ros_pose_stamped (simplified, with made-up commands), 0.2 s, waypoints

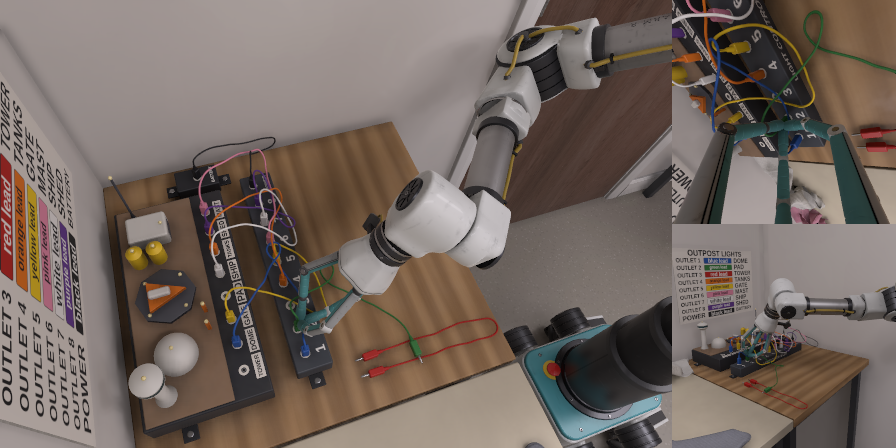R 685 -209 69, 56 1 -83, -43 86 -28, 0, tips 0 -6 199, 4 3 198, -7 3 199. Base. Camera 756 39 802, -20 -47 -86, -95 32 5
pose: {position: {x: 0.6855, y: -0.2095, z: 0.0692}, orientation: {x: -0.256, y: 0.921, z: -0.073, w: 0.286}}
gripper: {position: 0.0000}
thumb: {thumb_x: 0.0000, thumb_y: -0.0060, thumb_z: 0.1986}
index: {index_x: 0.0038, index_y: 0.0027, index_z: 0.1979}
middle: {middle_x: -0.0072, middle_y: 0.0028, middle_z: 0.1986}
base: {forward: 0.0000, left: 0.0000, turn_left: 0.000}

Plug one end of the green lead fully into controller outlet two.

pose: {position: {x: 0.6837, y: -0.2093, z: 0.0557}, orientation: {x: -0.256, y: 0.922, z: -0.071, w: 0.280}}
thumb: {thumb_x: 0.0000, thumb_y: 0.0009, thumb_z: 0.1962}
index: {index_x: -0.0018, index_y: -0.0005, index_z: 0.1957}
middle: {middle_x: 0.0007, middle_y: -0.0005, middle_z: 0.1957}
base: {forward: 0.0000, left: -0.0001, turn_left: 0.000}
